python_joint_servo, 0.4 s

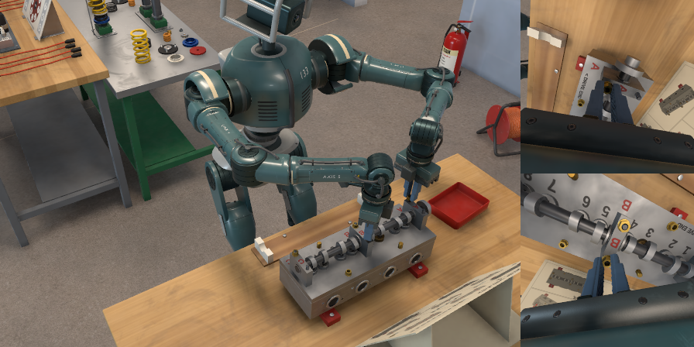R joints 91 7 -88 63 90 -93 -161, 544 -10 185, 0 0 -100, -61 79 1, 12. L joints 88 40 -83 95 89 -95 154, 488 178 186, 0 0 -100, 99 16 0, 12. Torso joints 416. Base. Camera 1218 -696 1162, -67 37 -64, 50 87 -2
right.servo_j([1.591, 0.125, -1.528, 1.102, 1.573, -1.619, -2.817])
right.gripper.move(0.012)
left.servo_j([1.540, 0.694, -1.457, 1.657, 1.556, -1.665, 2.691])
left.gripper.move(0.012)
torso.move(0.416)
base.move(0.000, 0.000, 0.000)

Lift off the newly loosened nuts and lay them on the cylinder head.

right.servo_j([1.622, 0.171, -1.513, 1.188, 1.598, -1.649, -2.773])
right.gripper.move(0.000)
left.servo_j([1.569, 0.682, -1.436, 1.668, 1.582, -1.702, 2.710])
left.gripper.move(0.000)
torso.move(0.417)
